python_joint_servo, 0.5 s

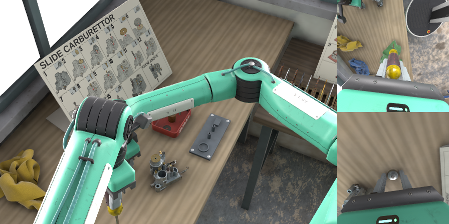R joints 87 16 -90 75 -93 88 -19, 671 -33 14, 0 0 -100, 98 -21 0, 39. L joints 128 40 -94 106 121 -106 -37, 480 185 335, 2 9 -100, -97 24 1, 31. Torso joints 503. Base. Camera 139 433 1053, 40 -51 -76, -79 -61 -1
right.servo_j([1.510, 0.278, -1.576, 1.308, -1.625, 1.533, -0.331])
right.gripper.move(0.039)
left.servo_j([2.238, 0.701, -1.644, 1.846, 2.108, -1.851, -0.642])
left.gripper.move(0.031)
torso.move(0.503)
base.move(0.000, 0.000, 0.000)

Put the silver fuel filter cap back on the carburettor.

right.servo_j([1.509, 0.280, -1.576, 1.313, -1.626, 1.531, -0.328])
right.gripper.move(0.028)
left.gripper.move(0.000)
